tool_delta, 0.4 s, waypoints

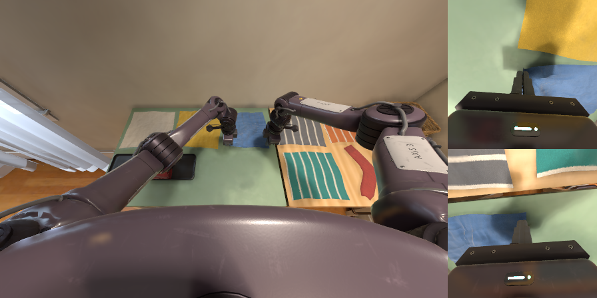R 236 687 424, 0 100 0, -1 0 -100, 0. L 19 688 425, 0 100 0, 0 0 100, 2. Base. Head 0 60. Camera 1509, 0 87 49, 100 0 0

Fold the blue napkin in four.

R501499501500500500501 L500501500500500500499 B500500500 E500499
